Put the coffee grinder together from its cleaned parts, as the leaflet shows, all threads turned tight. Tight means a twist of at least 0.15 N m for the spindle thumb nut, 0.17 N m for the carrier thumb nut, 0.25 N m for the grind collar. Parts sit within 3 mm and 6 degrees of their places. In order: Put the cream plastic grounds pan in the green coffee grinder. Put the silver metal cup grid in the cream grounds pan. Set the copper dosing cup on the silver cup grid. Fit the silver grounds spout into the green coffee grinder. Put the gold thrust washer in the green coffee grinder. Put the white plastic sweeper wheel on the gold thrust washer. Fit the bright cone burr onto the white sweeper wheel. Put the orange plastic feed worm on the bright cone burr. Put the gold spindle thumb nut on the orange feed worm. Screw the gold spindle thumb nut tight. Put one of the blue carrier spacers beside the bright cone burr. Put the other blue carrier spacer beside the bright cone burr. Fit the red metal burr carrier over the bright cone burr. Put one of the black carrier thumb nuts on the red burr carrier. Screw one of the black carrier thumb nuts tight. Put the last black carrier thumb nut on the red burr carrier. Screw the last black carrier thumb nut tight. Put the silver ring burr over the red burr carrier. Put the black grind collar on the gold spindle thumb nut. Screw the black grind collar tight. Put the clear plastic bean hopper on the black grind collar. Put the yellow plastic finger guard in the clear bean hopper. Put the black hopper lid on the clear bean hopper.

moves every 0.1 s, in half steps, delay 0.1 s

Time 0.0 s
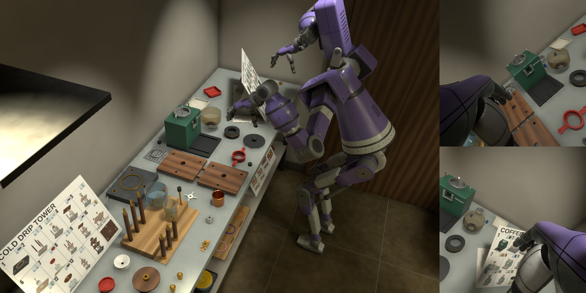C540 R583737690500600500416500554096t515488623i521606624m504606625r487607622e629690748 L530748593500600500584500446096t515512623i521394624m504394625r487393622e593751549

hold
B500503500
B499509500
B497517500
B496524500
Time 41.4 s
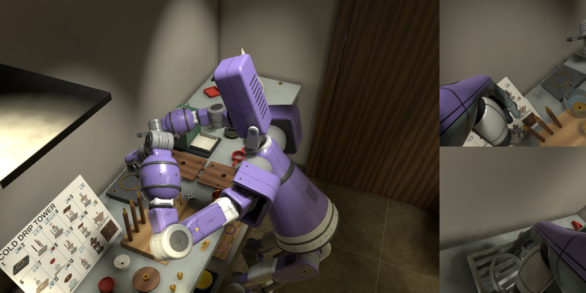C540 R423812632499600500481500598059t515509624i524583626m506584625r490540560e503750612 L439732490500600500586500449015t515468624i524438626m506438625r490460566e471724415

R500400500e505452516
R500400500
R500396500r500501498
R500400500
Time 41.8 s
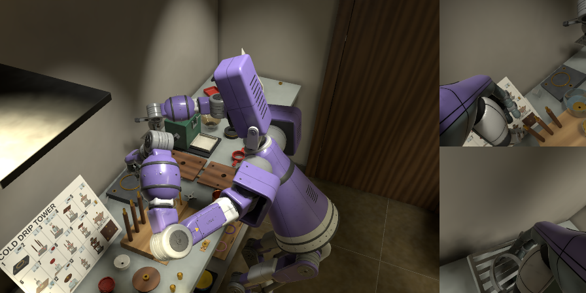C540 R423790632499600500482500598059t515509624i524583625m506584625r490541558e504740615 L439732490500600500586500449015t515468624i524438626m506438625r490460566e471724415

R500408500
R500414500t501515499r500501499
R500434498e496462494
R500454500
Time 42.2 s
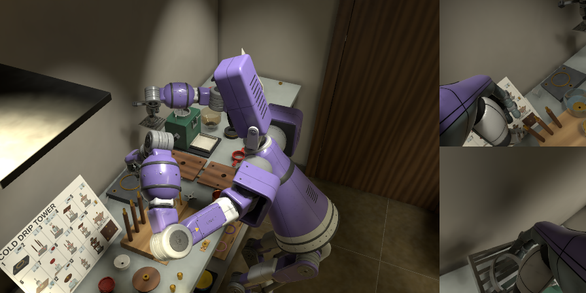C540 R423770632500600500481500598059t515509624i524583625m506584625r490543556e503731614 L439732490500600500586500449015t515468624i524438626m506438625r490460566e471724415

R500476502
hold
hold
B499500500
B492500499
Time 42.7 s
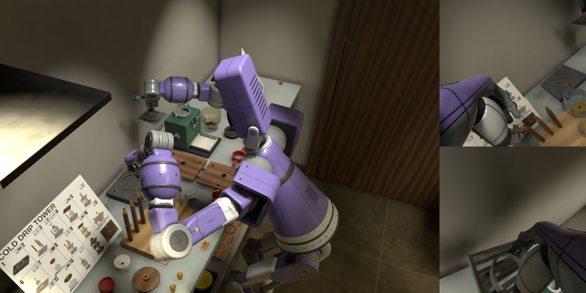C540 R423767632500600500481500598059t515509624i524583625m506584625r490543556e503730614 L439732490500600500586500449015t515468624i524438626m506438625r490460566e471724415

R500498498 B479501499
B464502498
B452502497
B444503496
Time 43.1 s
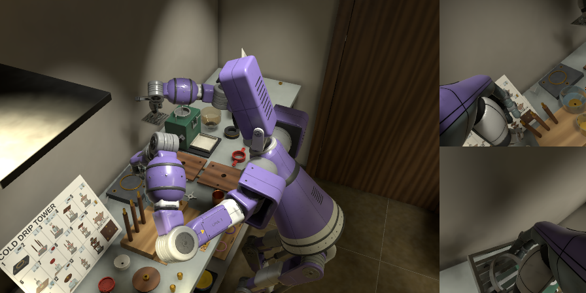C540 R437767627500600500482500598059t515509624i524583625m506584625r490543556e516729608 L451732485500600500586499449015t515468624i524438626m506438625r490460566e483724410

B443503497
B445503497
B451502497
B462502497
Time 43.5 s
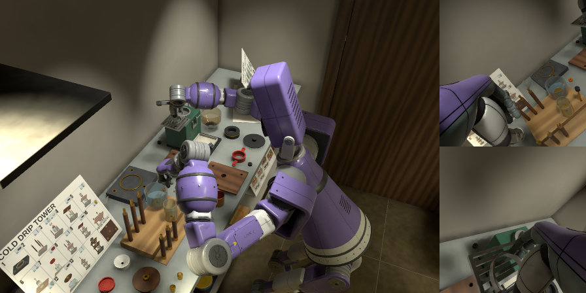C540 R458767619500600500483500599059t515509624i524583625m506584625r490543556e539730599 L471732477500600500585500448015t515468624i524438626m506438625r490460566e504724400

B476501499
B490500500
hold
hold
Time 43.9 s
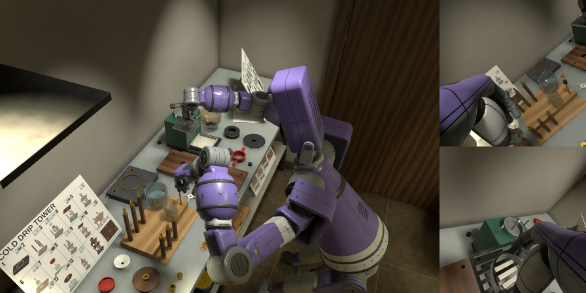C540 R467766615499600500483500599059t515509624i524583625m506584625r490543556e546730596 L480732473500600500585500448015t515468624i524438626m506438625r490460566e510724398

hold
hold
hold
hold
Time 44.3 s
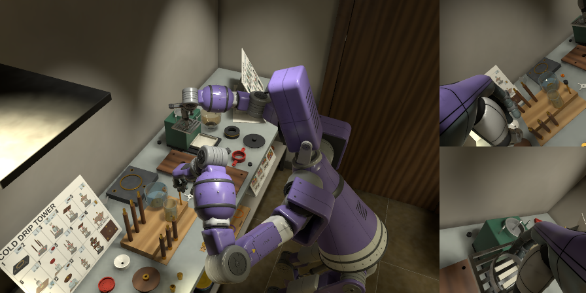C540 R466767615500600500483500599059t515509624i524583625m506584625r490543556e545729596 L479732473500600500585500448015t515468624i524438626m506438625r490460566e510724398

hold
R514508521
R530516544
R544526567500498500500
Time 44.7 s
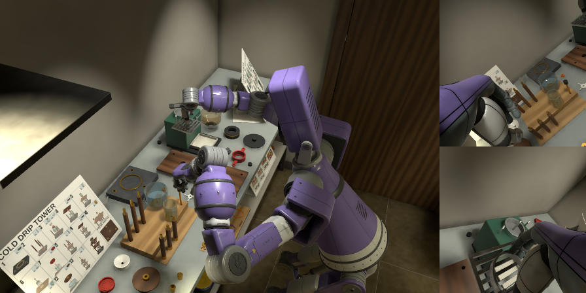C540 R469769620500600500483500599059t515509624i524583625m506584625r490543556e549731599 L479732473500600500585500448015t515468624i524438626m506438625r490460566e510724398

R551530578
R557536584500498500500
R555538582e559514539
R553548578500498500500
